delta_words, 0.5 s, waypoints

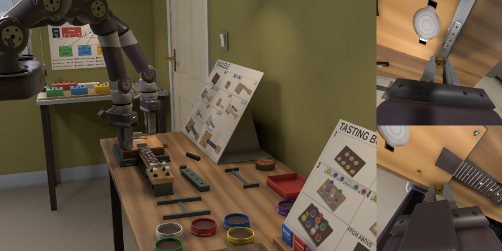R -238 477 1659, 2 100 1, 83 -2 -56, 22. L -164 472 1859, 0 100 0, -44 0 90, 22. Base. Camera 549, -1 24 97, 100 3 0

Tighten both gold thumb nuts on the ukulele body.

R left 1 near 1 tipaway 1 cw 65 tipleft 1 close 22 L right 1 cw 65 close 22 B501499500
